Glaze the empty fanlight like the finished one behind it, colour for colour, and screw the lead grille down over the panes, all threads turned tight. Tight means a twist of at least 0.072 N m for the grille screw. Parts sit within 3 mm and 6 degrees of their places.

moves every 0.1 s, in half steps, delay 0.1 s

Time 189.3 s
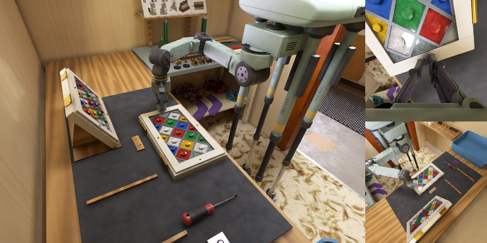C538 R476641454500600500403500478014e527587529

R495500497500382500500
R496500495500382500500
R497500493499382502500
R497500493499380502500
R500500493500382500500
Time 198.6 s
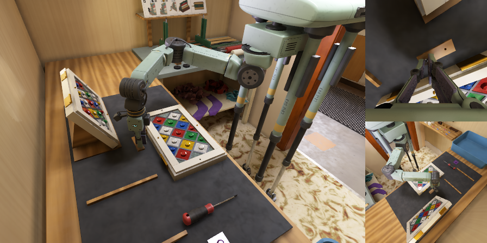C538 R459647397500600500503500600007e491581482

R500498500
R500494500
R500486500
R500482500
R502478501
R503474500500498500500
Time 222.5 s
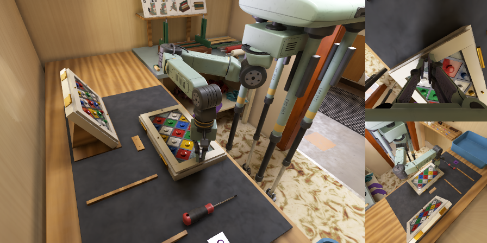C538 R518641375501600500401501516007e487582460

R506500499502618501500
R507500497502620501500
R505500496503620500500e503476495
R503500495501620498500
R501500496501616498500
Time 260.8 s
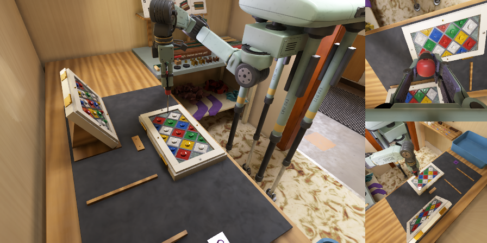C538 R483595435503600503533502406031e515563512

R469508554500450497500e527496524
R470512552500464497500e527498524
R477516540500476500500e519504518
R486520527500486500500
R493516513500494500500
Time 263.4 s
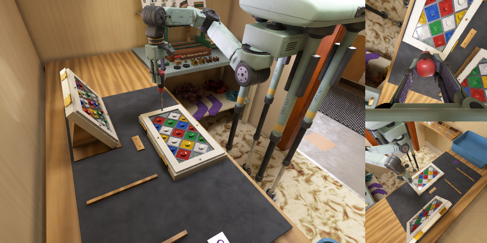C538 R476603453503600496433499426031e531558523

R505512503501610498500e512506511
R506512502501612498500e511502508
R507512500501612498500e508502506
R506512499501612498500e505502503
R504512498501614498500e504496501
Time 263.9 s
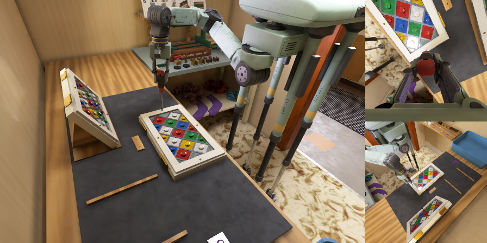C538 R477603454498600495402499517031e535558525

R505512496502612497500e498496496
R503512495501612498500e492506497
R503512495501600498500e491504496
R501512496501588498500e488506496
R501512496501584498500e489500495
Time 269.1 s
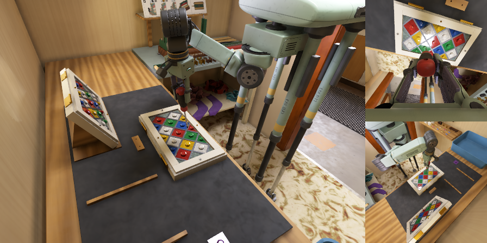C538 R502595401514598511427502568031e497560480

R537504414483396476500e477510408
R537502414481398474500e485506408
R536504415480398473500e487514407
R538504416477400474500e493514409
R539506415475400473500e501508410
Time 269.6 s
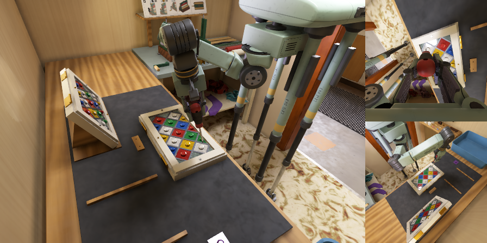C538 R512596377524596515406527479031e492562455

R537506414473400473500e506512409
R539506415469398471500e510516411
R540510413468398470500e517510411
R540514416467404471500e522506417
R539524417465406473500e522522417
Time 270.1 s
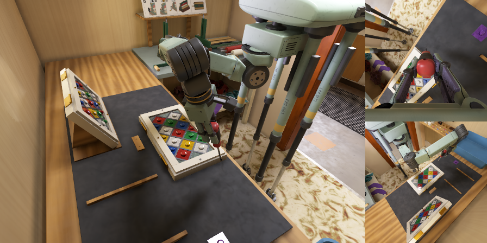C538 R522598354534592519471529409031e494565430

R537542423470422476500e522524427
R532556434477442481500e519524442
R522564452482460484500
R510564473488474489500
R499556487493484493500e497526493
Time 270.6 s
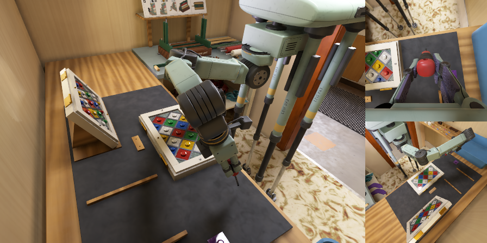C538 R532609336540589521537505407031e499572411

R496538495496490495500e500500500
R497520498e499496504
R500510500498498499500e499500502
R500508500e499502502
Re499500502
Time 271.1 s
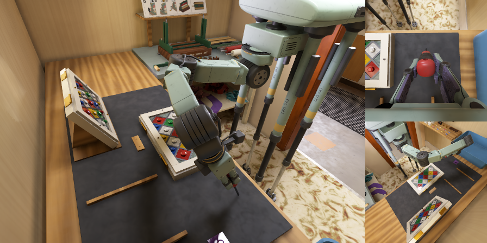C538 R531618334542588521545500411031e499575410

hold
hold
hold
R500500500500500500500
hold
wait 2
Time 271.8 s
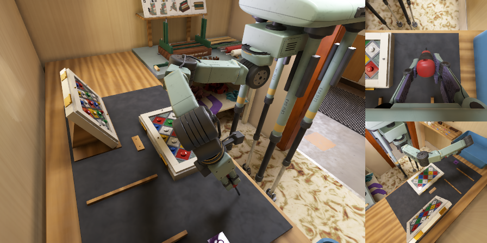C538 R531618334542588522546500411031e499575410

R500502500499502502507
R499504502
R496508499
R488510496
R478516489
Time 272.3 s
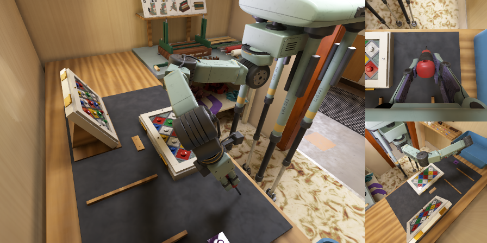C538 R531619334542588521545500411031e499575411

R467524484499500504500
R461532479495500511500
R457540477490500517500
R462542480488500523500
R464542484486500527500
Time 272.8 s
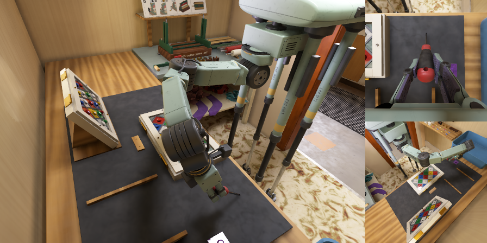C538 R521627329535592517545500411032e499578408

R470542486486500527500
R475544487486500527500
R481546489487500528500
R481548492486500527500
R485548494488500523500
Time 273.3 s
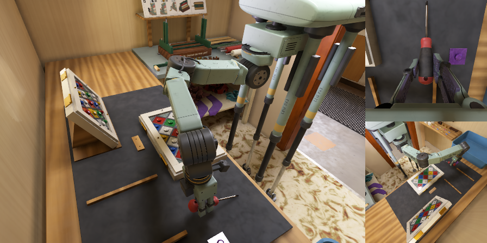C538 R514641325508600505545500411032e497577412

R489546495490500517500
R493536495495500511500
R495526497
R498514499499500502500
R497508500
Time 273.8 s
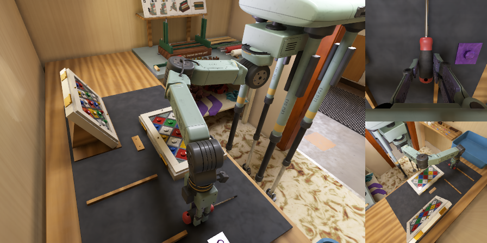C538 R512649324500600500545500411032e497579413

hold
hold
R500502500499500502514
R500498500
R500488500
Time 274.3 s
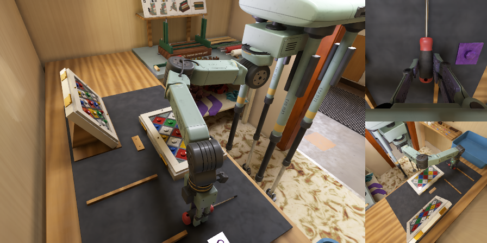C538 R512649324500600499545500411033e496579413

R500474500
R500456500e506472499
R502440501
R519426508
R536420518
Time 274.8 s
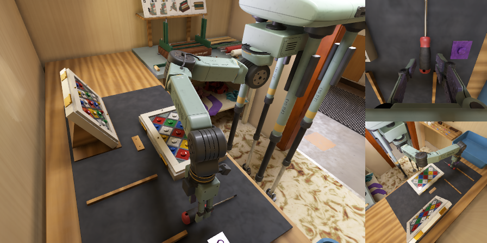C538 R513638325499600499545499411045e497574414

R549422525
R553424528
R544436524503500500500
R528450515e506484502
R515468506e500504497
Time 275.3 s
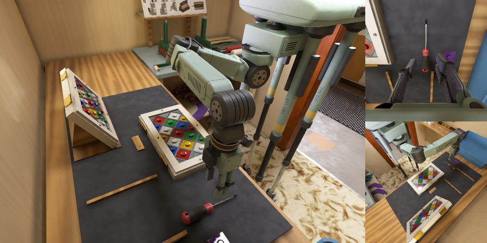C538 R524619331499600499545500411045e499562418

R504484501e496516495
R500494500
hold
hold
hold
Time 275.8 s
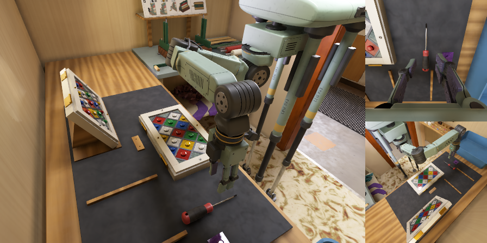C538 R526616331499600500545500411045e499564417

hold
hold
hold
hold
hold
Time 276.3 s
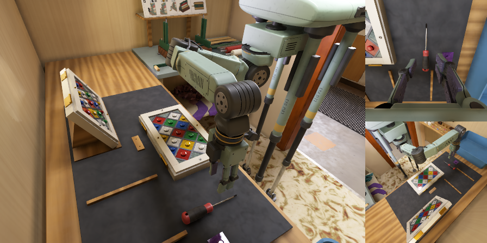C538 R525616331499600500545500411045e499564417

hold
hold
hold
hold
hold
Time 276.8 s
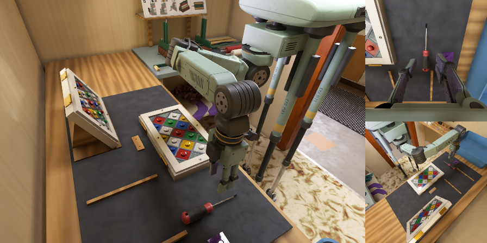C538 R525616331500600500545500411045e499564417

done
